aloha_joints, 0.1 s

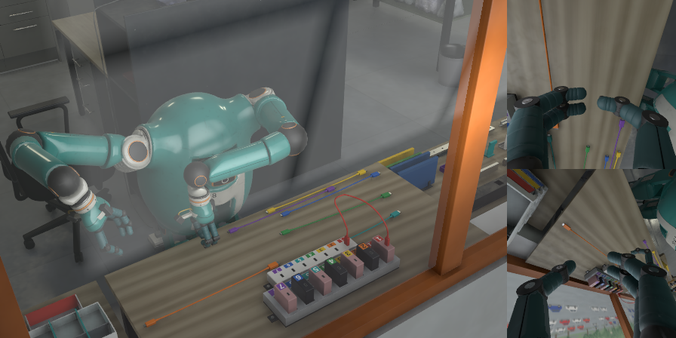R joints 46 117 -24 99 139 -86 -127, 369 -407 259, 9 41 -91, -75 63 21, 46, tips 0 -32 146, 12 31 146, -12 31 146. L joints 115 12 -77 88 -80 86 -80, 327 -158 108, 1 1 -100, -100 0 -1, 14, tips 0 16 129, 12 -14 131, -12 -15 131. Torso joints 468. Base. Camera 1543 -698 1233, -72 42 -55, 53 85 -4
[2.000, 0.211, -1.344, 1.542, -1.400, 1.497, -1.399, 0.11, 0.000, 0.016, 0.129, 0.012, -0.014, 0.131, -0.012, -0.015, 0.131, 0.794, 2.040, -0.425, 1.730, 2.431, -1.493, -2.208, 0.36, 0.000, -0.032, 0.146, 0.012, 0.031, 0.146, -0.012, 0.031, 0.146, 0.468, 0.000, 0.000, 0.000]

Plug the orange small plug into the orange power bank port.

[1.998, 0.210, -1.346, 1.535, -1.401, 1.496, -1.405, 0.11, 0.000, 0.016, 0.130, 0.012, -0.015, 0.131, -0.012, -0.015, 0.131, 0.794, 2.040, -0.425, 1.729, 2.431, -1.493, -2.209, 0.36, 0.000, -0.032, 0.145, 0.012, 0.031, 0.146, -0.012, 0.031, 0.146, 0.468, 0.000, 0.000, 0.000]
